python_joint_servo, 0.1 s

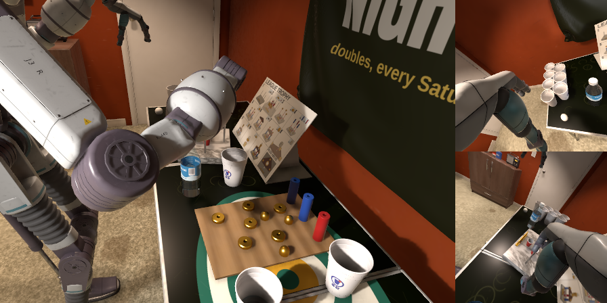R joints 43 30 -52 102 74 -73 -35, 521 25 185, -12 3 -99, 4 100 2, 41, tips 22 15 150, 22 97 146, 8 54 93. L joints -20 33 53 139 41 -94 22, 314 581 374, 2 2 -100, -87 -50 -3, 119, tips 21 14 152, 30 -130 154, 6 -130 154. Torso joints 566. Base. Camera 333 -846 624, 26 81 -52, 96 -28 5
right.servo_j([0.749, 0.524, -0.908, 1.782, 1.288, -1.272, -0.613])
right.gripper.move(0.041)
right.move_thumb(0.022, 0.015, 0.150)
right.move_index(0.022, 0.097, 0.146)
right.move_middle(0.008, 0.054, 0.093)
left.servo_j([-0.354, 0.580, 0.926, 2.433, 0.720, -1.647, 0.375])
left.gripper.move(0.119)
left.move_thumb(0.021, 0.014, 0.152)
left.move_index(0.030, -0.130, 0.154)
left.move_middle(0.006, -0.130, 0.154)
torso.move(0.566)
base.move(0.000, 0.000, 0.000)

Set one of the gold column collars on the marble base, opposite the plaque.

right.servo_j([0.698, 0.627, -0.847, 1.787, 1.371, -1.265, -0.635])
right.gripper.move(0.032)
right.move_thumb(0.024, 0.022, 0.135)
right.move_index(0.023, 0.094, 0.138)
left.servo_j([-0.354, 0.581, 0.925, 2.434, 0.718, -1.649, 0.377])
